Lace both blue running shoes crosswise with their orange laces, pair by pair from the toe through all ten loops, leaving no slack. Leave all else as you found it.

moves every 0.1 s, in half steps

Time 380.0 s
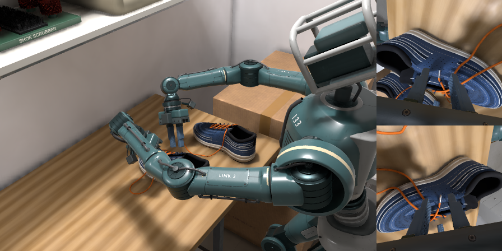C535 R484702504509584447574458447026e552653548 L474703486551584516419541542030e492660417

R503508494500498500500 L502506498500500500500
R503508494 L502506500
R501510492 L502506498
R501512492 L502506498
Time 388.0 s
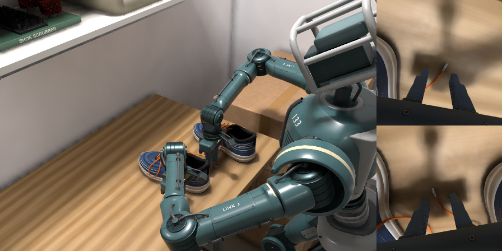C535 R514723505500600500450500413036e562647559 L486724457500600500445500417036e493669381

R480488507500488500500 L483488515
R493496503 L493496505500504500500
hold
hold
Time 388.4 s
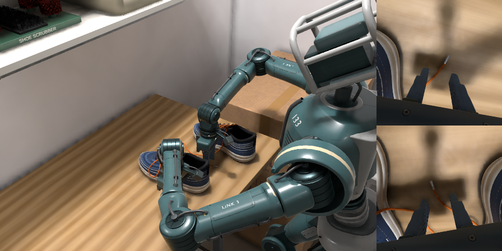C535 R512722506500600500453500412036e561647558 L484723458500600500442500419036e492668383

hold
hold
hold
hold
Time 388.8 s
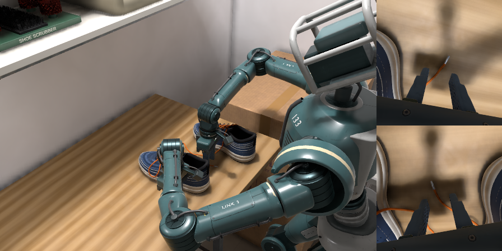C535 R512722506500600500453500412036e561647558 L484723458500600500442500419036e492668383

hold
hold
hold
hold
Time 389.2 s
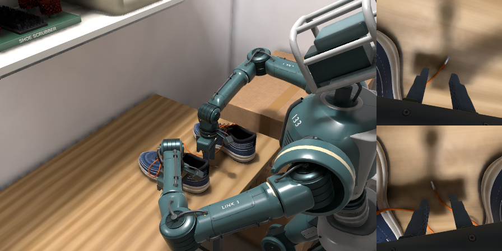C535 R512722506500600500453500412036e561647558 L484723458500600500442500419036e492668383

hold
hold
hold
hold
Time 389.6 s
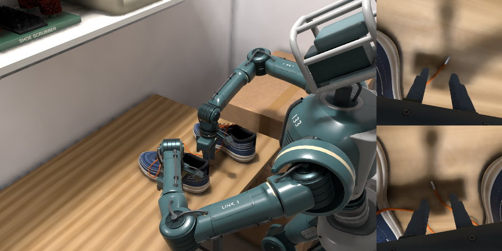C535 R512722506500600500453500412036e561647558 L484723458500600500442500419036e492668383

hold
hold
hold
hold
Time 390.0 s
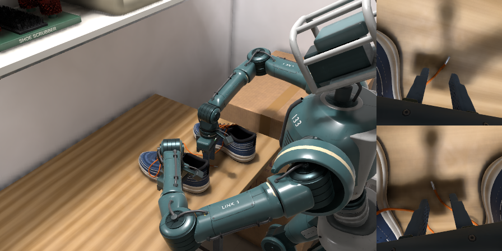C535 R512722506500600500453500412036e561647558 L484723458500600500442500419036e492668383

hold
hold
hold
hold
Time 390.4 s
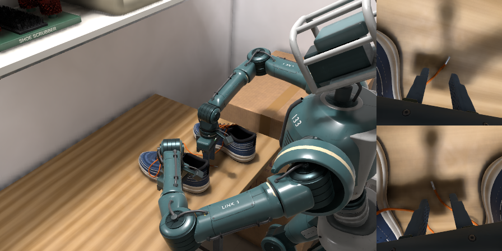C535 R512722506500600500453500412036e561647558 L484723458500600500442500419036e492668383

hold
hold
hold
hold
